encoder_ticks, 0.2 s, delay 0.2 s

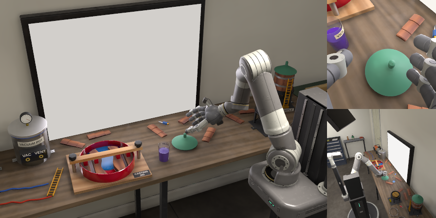R joints 52 23 -46 134 -58 -70 149, 213 -511 149, 66 -49 -56, -59 -80 0, 89, tips 0 -57 176, 30 55 178, 0 55 178, -30 55 178. Torso joints 681. Base. Camera 1022 939 1226, -35 -78 -51, -91 41 1
2645,2305,1522,3571,1386,1249,3746,89,0,-57,176,30,55,178,0,55,178,-30,55,178,681,0,0,2048

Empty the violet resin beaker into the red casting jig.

2663,2348,1599,3536,1362,1133,3736,89,0,-58,176,30,55,178,0,55,178,-30,55,178,681,0,0,2048
